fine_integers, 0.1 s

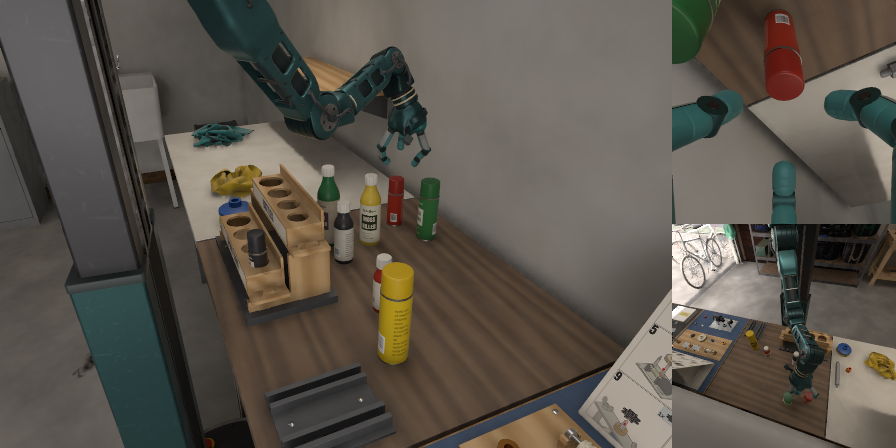R 529 295 215, 6 34 -94, -63 74 23, 64, tips 0 -40 152, 35 20 152, -35 20 152. Base. Camera 61 -741 619, 24 85 -47, 96 -28 -1
52901,29532,21461,-9749,27644,4564,6356,0,-4019,15224,3455,1995,15211,-3477,2007,15226,0,0,0

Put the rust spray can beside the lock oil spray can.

52883,30780,20595,-15000,26382,2571,6352,0,-4027,15222,3478,1977,15204,-3496,1987,15220,-19,0,3
